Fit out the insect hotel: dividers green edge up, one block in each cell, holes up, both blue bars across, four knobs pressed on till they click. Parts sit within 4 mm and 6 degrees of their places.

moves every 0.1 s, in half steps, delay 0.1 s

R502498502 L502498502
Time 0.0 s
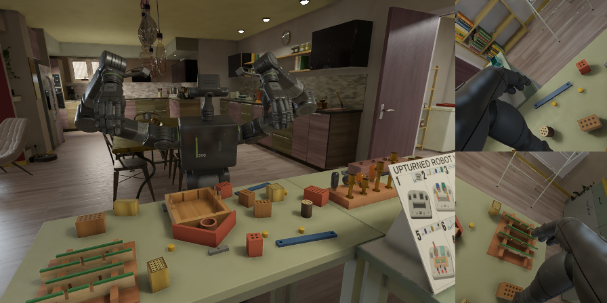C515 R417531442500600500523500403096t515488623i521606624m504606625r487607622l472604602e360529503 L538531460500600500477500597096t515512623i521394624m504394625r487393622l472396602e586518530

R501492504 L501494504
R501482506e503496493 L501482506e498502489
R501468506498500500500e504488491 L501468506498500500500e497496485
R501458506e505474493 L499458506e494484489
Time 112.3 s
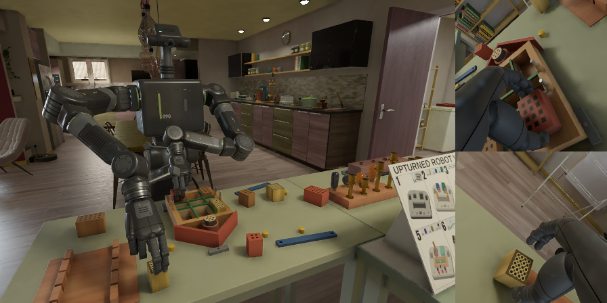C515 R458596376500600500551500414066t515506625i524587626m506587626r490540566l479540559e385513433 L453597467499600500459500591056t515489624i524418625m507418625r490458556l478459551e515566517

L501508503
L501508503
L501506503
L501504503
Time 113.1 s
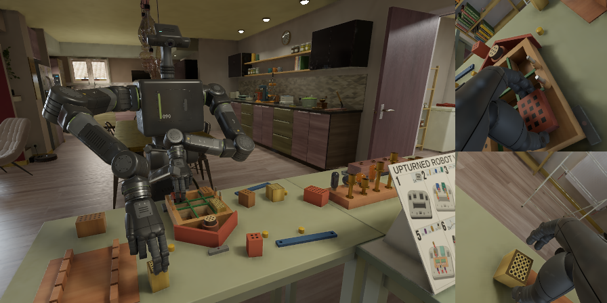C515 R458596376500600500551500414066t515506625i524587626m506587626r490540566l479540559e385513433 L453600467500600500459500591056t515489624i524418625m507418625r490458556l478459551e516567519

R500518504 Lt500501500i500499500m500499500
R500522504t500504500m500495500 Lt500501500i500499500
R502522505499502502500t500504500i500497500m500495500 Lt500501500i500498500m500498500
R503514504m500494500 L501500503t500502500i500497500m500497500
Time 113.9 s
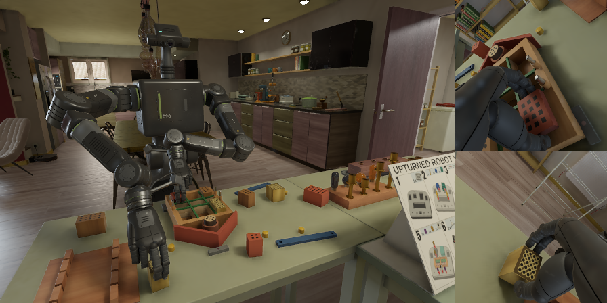C515 R458602376499600499550500413048t515514625i523581626m506575626r490540566l479540559e386517433 L453600467500600500459500591068t515495625i524412625m506412625r490458557l478459552e515567519

Rt500499499i500494499m500499499 Lm500501500l501500503
Ri500494499 Lm500502500r500500504l500499503
Ri500494500 Lr500500502l500500502
Lr500500502
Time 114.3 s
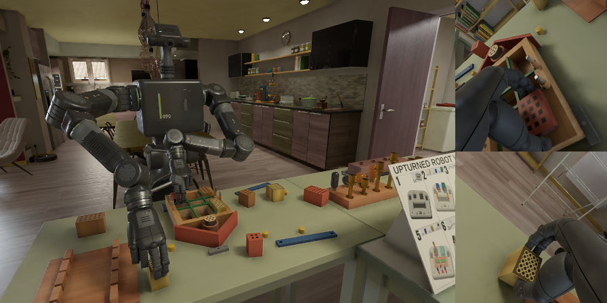C515 R458602376499600499550500413044t515514624i523574625m506573625r490540566l479540559e386517433 L453600467499600500459499591072t515497625i524411625m506410626r490459564l478460557e516567519

Ri500499500 Lt500500499
Rt500507500i500499499m500498500 Lt500499499l501500501
Rt501512499i500497499m500496499r500500498l500500498 Ll501500501
Rt501515499i499494499m500494499r500500497 Lt500499500
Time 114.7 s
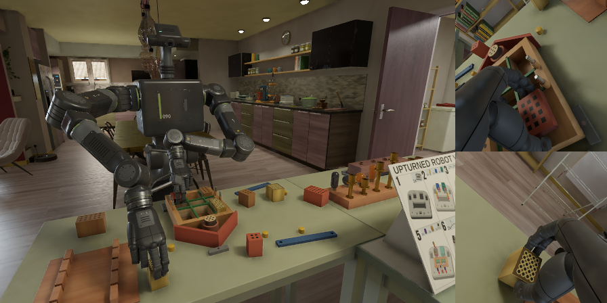C515 R458602376499600499550500413043t515514624i524572625m506572625r490540566l479540559e386517433 L453600467499600500459499591071t515497624i524411625m506410626r490460566l478460559e516567519

Rt501513499m500494498r500500497l501500497 L501498503l500501501
R503496504t501513498i499492498m500492498r500500497 L503498504
Rr500500497l501501498 Lt500499501
Rr500500497l500500498
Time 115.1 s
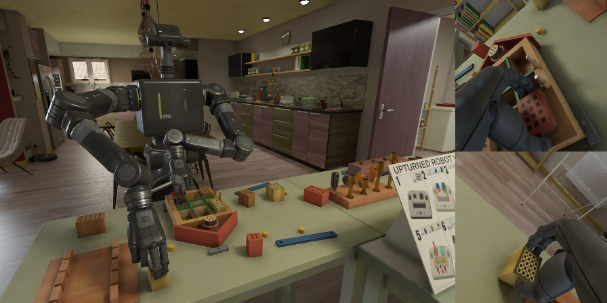C515 R458602376499600499550500413041t515516624i523572625m506572625r490540562l479540556e386517433 L453600467499600500459500591071t515496624i524411625m506410626r490460566l479461560e516567519

hold
Rt501514498i500494499m500494498r500501497l500500498
R501492503 L501494503t499505500i500494500m500495500
R501486503 L501486503t499507500
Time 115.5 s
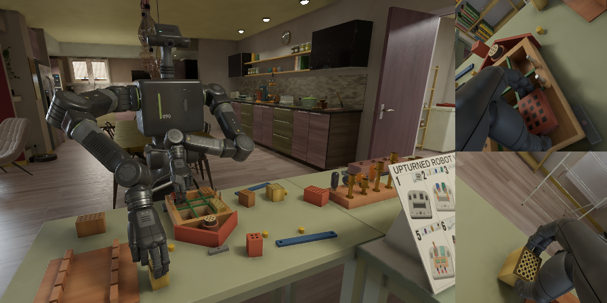C515 R459602376499600499550500413041t515515624i523571625m507571625r490540559l479540554e387517433 L453600467499600500459499591070t515496625i524411625m506410626r490460566l478461560e516567519

R501468512500506500500r499501498l500501498 L503470504t500505500i500496500e502486487
R500442527500514500500 L507452504e506480483
R502420550500530500500 L525440508
R502412580500548500500r500502499l500501499 L548444515t500499500
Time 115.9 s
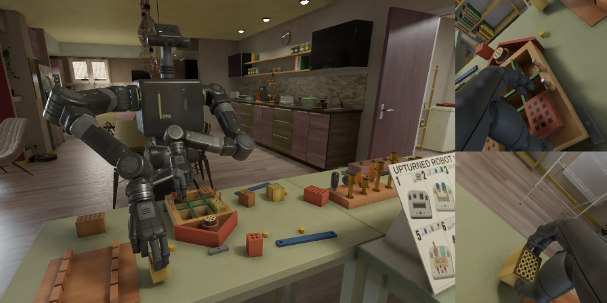C515 R459596378500600499546500411041t515515624i524571625m507571625r490541557l478541552e384513433 L454595467499600500459500591081t515502625i524405625m506406626r490460566l478461560e516565517

R504414603500560500500e507442504 L574460522500502500500
R503422618500570500500e522446505 L597478526
R501446622501574503500e549460505 L605492526500502500500
R501470626501576503500 L610498526501502498500
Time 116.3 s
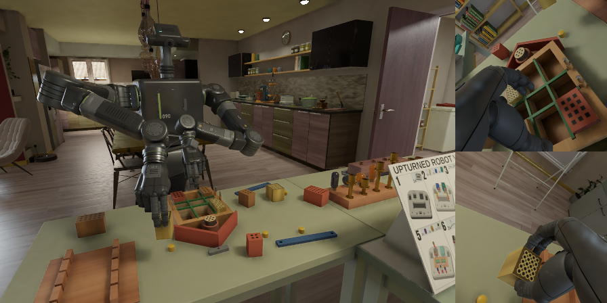C515 R459579397501600499508499400041t515515624i524571625m507571625r490543556l478542551e384501433 L468586471499600500460500592081t515501625i524405625m506406626r490460566l478461560e528561522

R501486623502574501500 L607498527
R500496625502576501500 L607498527500502500500e584464596
R500500625504576502500e588500513 L609500528500504500500e577454604
R501500626504574502500e593476524 L609500528e565452607
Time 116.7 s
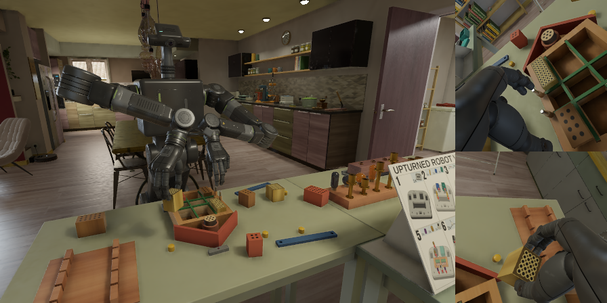C515 R459575422501600499455499411041t515515624i524571625m507571625r490543556l478542551e398499434 L491586476500600500462500592080t515501625i524405625m506406626r490460566l478461560e547555541

R501504619501572503500e588472529 L608504530e552450609
R500514607501566503500e575498524 L606510529500502500500
R498530584502554501500e551522514 L607516527
R497548559504536500500 L608522525498502499500
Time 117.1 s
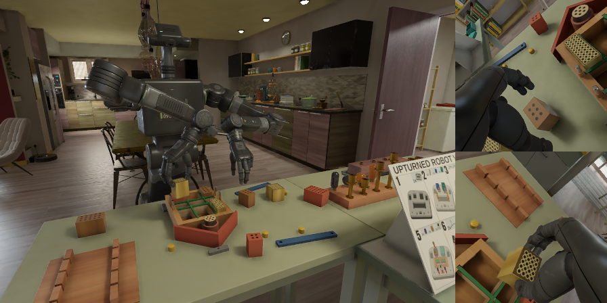C515 R459577446500600499418499443041t515515624i524571625m507571625r490543556l478542551e415496439 L513587482500600500463499593080t515501625i524405625m506406626r490460566l478461560e558545563

R497552532503520499500 L605524524498502499500
R498540513502508501500 L602524524
R498524504 L594522523500502500500
L581520521
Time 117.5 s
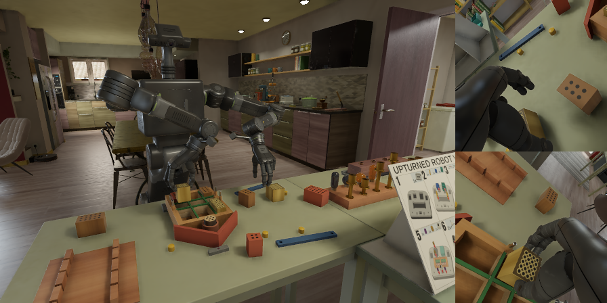C515 R459586454499600500409499459041t515515624i524571625m507571625r490543556l478542551e420503440 L536593487500600500465500594080t515501625i524405625m506406626r490460566l478461560e561535581

L557514515
L531508509
L512502504
hold
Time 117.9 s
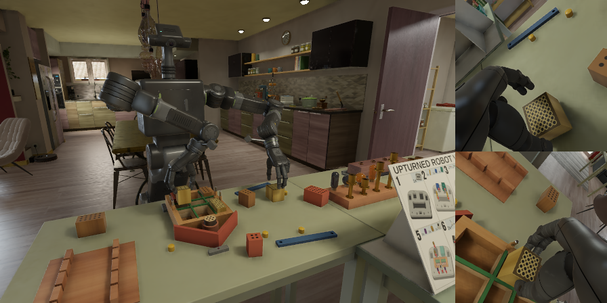C515 R460587454499600500409499459041t515515624i524571625m507571625r490543556l478542551e420504440 L549596491500600500466500594080t515501625i524405625m506406626r490460566l478461560e561531588

hold
R497498501
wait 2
Rt502514498
R494500499 L494496499
hold
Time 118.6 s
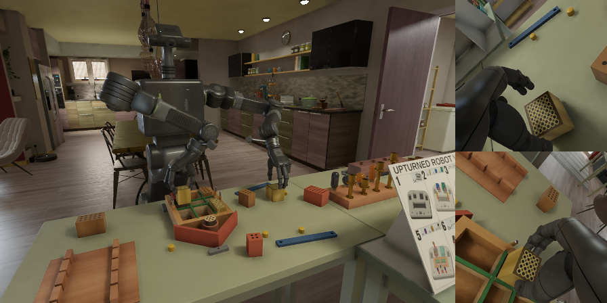C515 R460587454499600501409499459041t515515624i524571625m507571625r490543556l478542551e420504440 L550596491500600500465500594080t515501625i524405625m506406626r490460566l478461560e561531588

hold
L496498500
hold
L497498501
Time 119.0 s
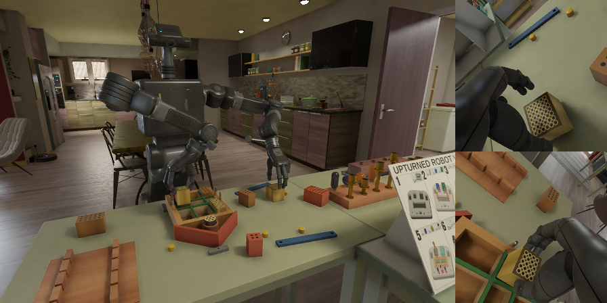C515 R459588454499600501409499459041t516515624i524571625m507571625r490543556l478542551e420504440 L549596490500600500465500594080t515501625i524405625m506406626r490460566l478461560e561531588

R496500500
R493504501502498501500
R493506501504496502500
R493506501
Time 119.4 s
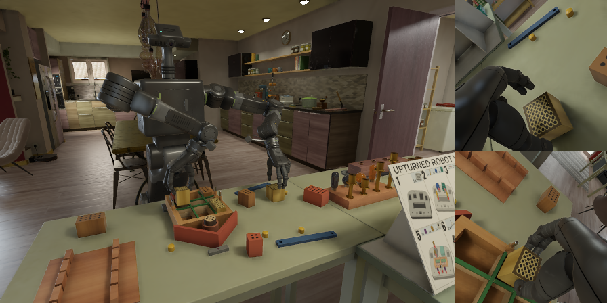C515 R458588454498600501409499458041t516515624i524571625m507571625r490543556l478542551e420504440 L549596490500600500465500594080t515501625i524405625m506406626r490460566l478461560e561531588

R494508499502498501500
R496508500
R498510499
R497510501
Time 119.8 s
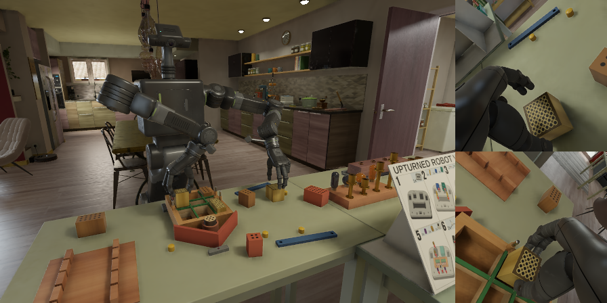C515 R458590454498600503410499457041t516515624i524571625m507571625r490543556l478542551e419506440 L549596490500600500465500594080t515501625i524405625m506406626r490460566l478461560e561531588

R497510501
R497508501
R497510501
R497510501
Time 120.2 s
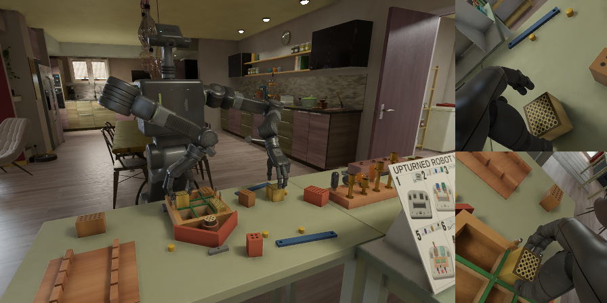C515 R458593454498600503410499457041t516515624i524571625m507571625r490543556l478542551e420507440 L549596490500600500465500594080t515501625i524405625m506406626r490460566l478461560e561531588

R497510501
R497508501
R497510501
R498510499
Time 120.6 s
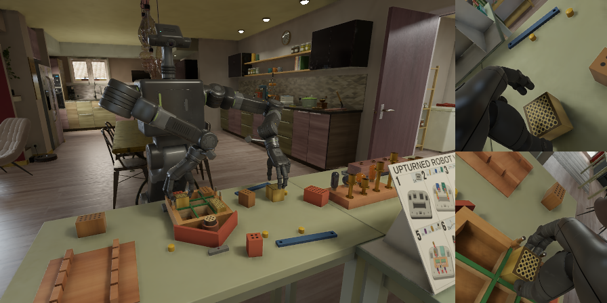C515 R458595454498600503410499457041t516515624i524571625m507571625r490543556l478542551e420509440 L549596490500600500465500594080t515501625i524405625m506406626r490460566l478461560e561531588

R498510499
R497510501
R497510501
R497508501
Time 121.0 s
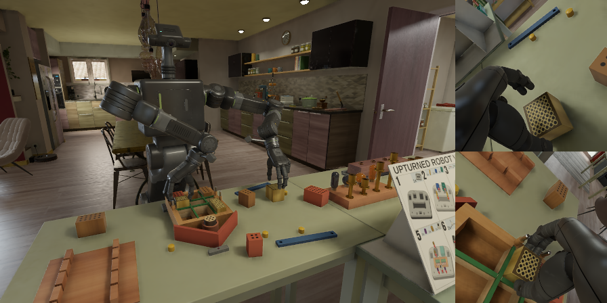C515 R458598454498600503410499457041t516515624i524571625m507571625r490543556l478542551e421510440 L549596490500600500465500594080t515501625i524405625m506406626r490460566l478461560e561531588

R497508501
R497508501
R497506501
hold
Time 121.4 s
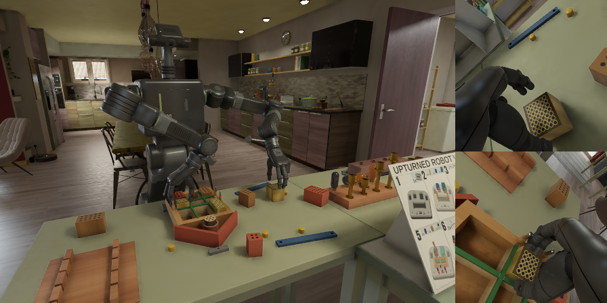C515 R458600454498600503410499457041t516515624i524571625m507571625r490543556l478542551e421512440 L549596490500600500465500594080t515501625i524405625m506406626r490460566l478461560e561531588

Rt500515498m499494499
hold
Rt500512499i499495500m499495499 Li500502500m500502500
R497500501t500504500i500498500m500498499 L497504501t500497500i500505500m500505500
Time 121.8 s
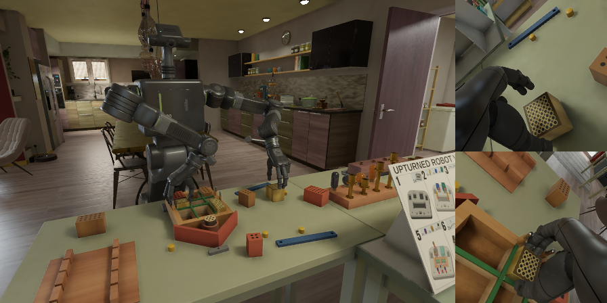C515 R458600454498600502410499457041t515516624i524572625m506571625r490543556l478542551e421512441 L549596490500600500465500594080t515501625i524405625m506406626r490460566l478461560e561531588

R497502501t501499500i500501500m501500500 L497510501
Rt501499500m501501500 L497518501t500497500i500505500m500505500
Rt501499500i500502500m500502500 L497522501t500497500i500505500m500505500
Rt500498500i500503500m500503500 L500520500i500505500m500505500
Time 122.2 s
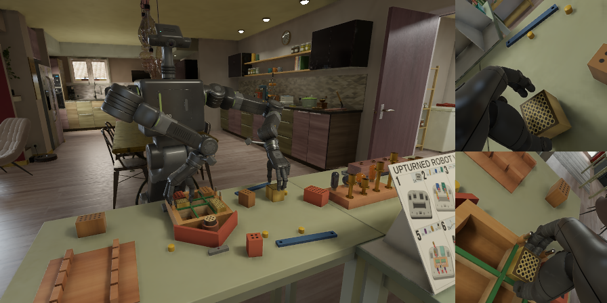C515 R458600454498600502410499457044t516513624i524572625m507572625r490543556l478542551e422512441 L549599491500600500465500594071t515498625i524412625m506412626r490460566l478461560e561532588

Rt500496499i500508500m500506499r500500501l500500501 L500516500t500497500i500505500m500505500
Rt500496500i500511501m500508500r500498504l500498504 Lt500497500i500505500m500505500
Rt499499500i500512500r500499503l500499503 Li500505500m500505500
Rt499502500i500511500r500498506l500499504 Lt500497500i500505500m500505500
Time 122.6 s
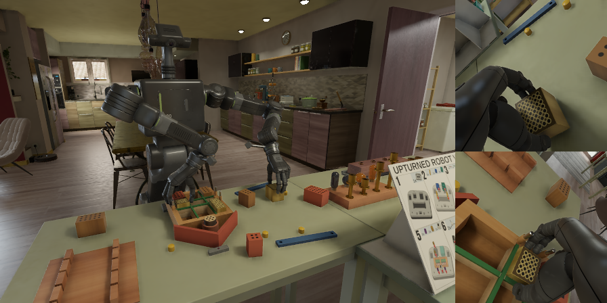C515 R458600454497600502410499457054t516509624i524578625m507580625r490541558l478541553e422512441 L550603491500600500465500594061t515494625i524418625m506418626r490460566l478461560e561534587

Rl500500503 Lt500497500i500505500m500505500
Rt500502500r500500504l500500503 Lt500501500i500501500m500501500
Ri500497500r500500502l501498503 Lt500495500i500502500m500502499r500500499l500500499
Ri500495500m499502500r500500502l501499503 Lt500489500i499503500m500504499r500500497l501500497
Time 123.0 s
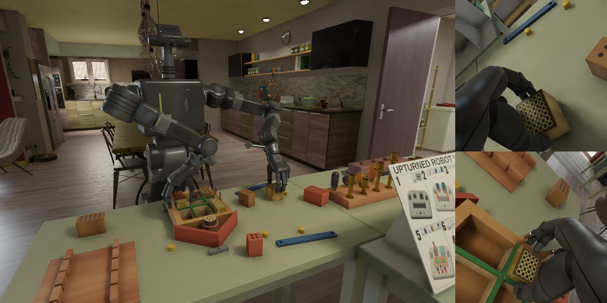C515 R458600454497600502410499457057t515512624i524587625m507580625r490541564l478540557e422512441 L550602490500600500465500594059t515495625i524421626m506421626r490460566l478461560e561534587

Rr500500502l501499502 Lt501486499i499505499m500506498
Lr500500497l501499497
Ri500497501m500502501r500500501 Lt500487499i500508499m500508498r500500497l501499497
R497498501t500497500i500500501m500505501
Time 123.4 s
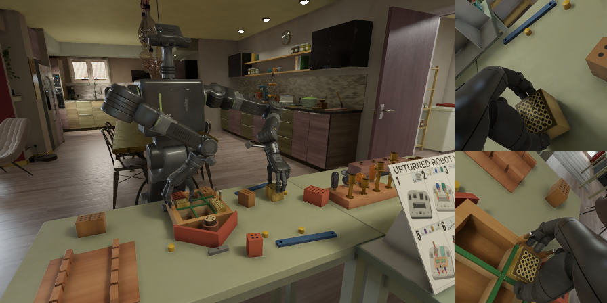C515 R458600454497600502410499457055t515512624i524584625m506581625r490541566l479539559e422512441 L550602490500600500465500594056t515492624i523421625m506421625r490460562l479461556e561534587

R497490501t500495500i500503500m500508501 L497494501m500507499r500500497l500500498
R497478501t500495500i500504500m500509501 L497490501i499506499l500500498
R492456498498496499500i500503500m500503500 L492476498r500499497l500500498
R484438496498490499500m500499500 L483462498
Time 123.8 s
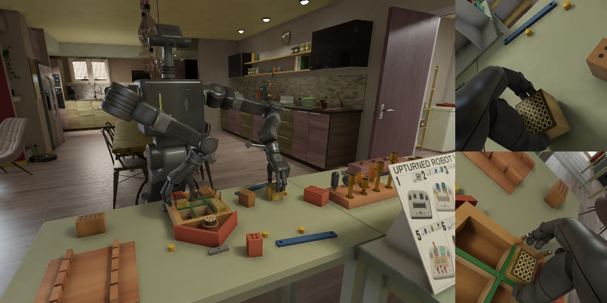C515 R458597454498600503410499457066t515507624i524587626m506589626r490540566l479539559e421511440 L549601490500600500465500594056t515493624i524422625m507422625r490460559l479460553e561533587

R459440488500476500500 L469446495r500499498l500499498
R432454479500460500500 L454436493e505488485
R404476468500444500500 L435430487e506496474
R389492462501434498500 L420430485501498498500t501486500r499499499l500499499e507506459
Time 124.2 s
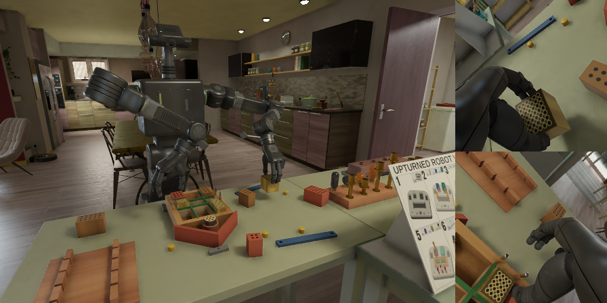C515 R448587451498600501421499438066t515507624i524587626m506588626r490540566l479539559e412501437 L543590489500600500465500594056t515493624i523422625m507422625r490459557l479459551e562531586

R378498461501428498500 L412436483
R381498465498428499500e332488496 L412444483500498500500
R393502468498434499500 L419460484
R406506473498442499500 L428476486500498500500
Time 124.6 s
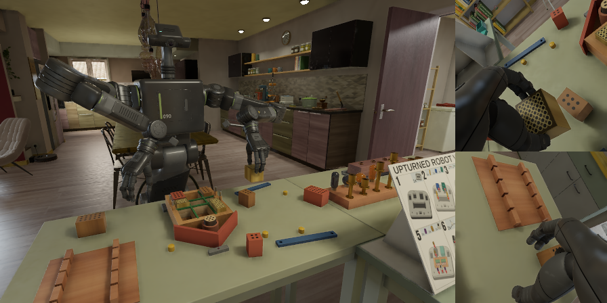C515 R424586443498600501462500408066t515507624i524587626m506588626r490540566l479539559e382495435 L525578485500600500464500593056t515493625i523422625m507422625r490458556l478458551e562534575

R416510476500446500500e331516551 L437488488
R424514477500450500500e309552576 L443492489
R426518478498454499500e307580607 L445496490500498500500
R427520477498456499500e331582632 L444498492
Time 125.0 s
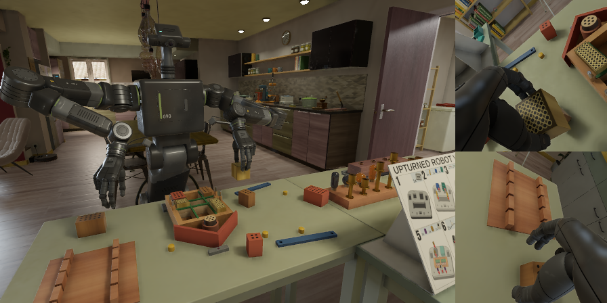C515 R407589437499600501499501400066t515507624i524587626m506588626r490540566l479539559e345499445 L512576483500600500463500593056t515493625i523422625m507422625r490458556l478458551e560540561

R422526476498454499500e354584657 L432500488
R425528476498454499500e389570654 L423498484
R440524481498464499500e434540612 L415498482500498500500
R462514486500478500500e470512559 L415500482
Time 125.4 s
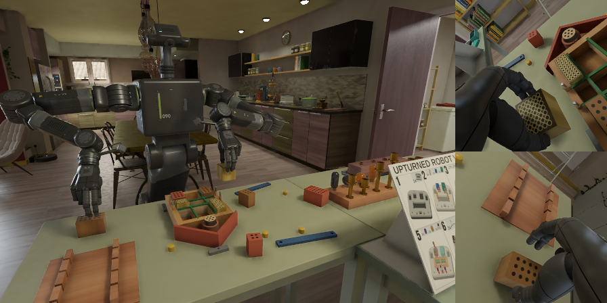C515 R392595433500600500531500405066t515507624i524587626m506588626r490540566l479539559e315516474 L497576480501600500462501593056t515493625i523422625m507422625r490458556l478458551e555546546

R486506493e489500521 L415504482502498501500
L415508482502498501500
L420520482500498500500
L424534486
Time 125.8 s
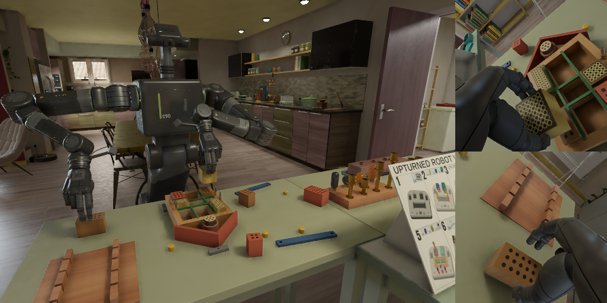C515 R388596431500600500537500407066t515507624i524587626m506588626r490540566l479539559e312517482 L479577476500600500461500592056t515493625i523422625m507422625r490458556l478458551e542552528

L440542490500498500500e449526468
L456542494e462520481
L475532496e479514492
L488520496
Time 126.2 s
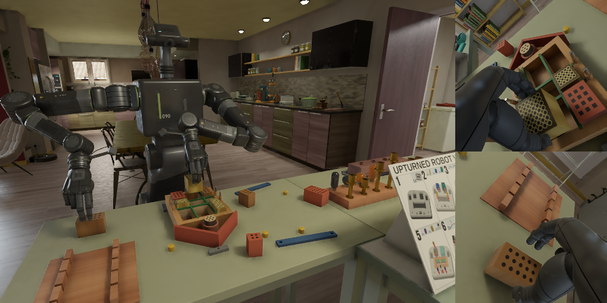C515 R388596431500600500537500407066t515507624i524587626m506588626r490540566l479539559e312517482 L467586474501600500460500591056t515493625i523422625m507422625r490458556l478458551e530557520

L498510499
hold
hold
hold
hold
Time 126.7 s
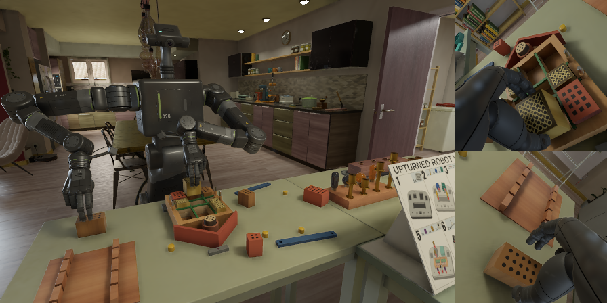C515 R388596431500600500537500407066t515507624i524587626m506588626r490540566l479539559e312517482 L466588474501600500460500591056t515493625i523422625m507422625r490458556l478458551e529558520

hold
R504498500 L504500500
R506498501 L506500501
hold
L503498499
hold
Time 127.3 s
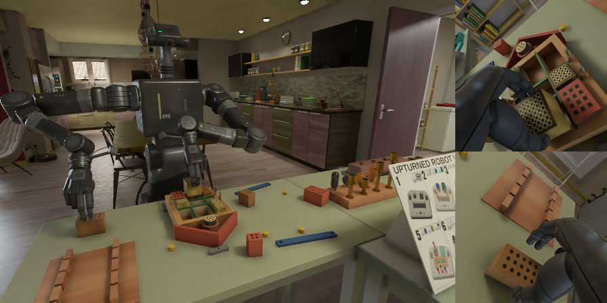C515 R389596431500600500537500407066t515507624i524587626m506588626r490540566l479539559e312517481 L466588474501600500460500591056t515493625i523422625m507422625r490458556l478458551e530558520

hold
hold
L504502497
L504506496
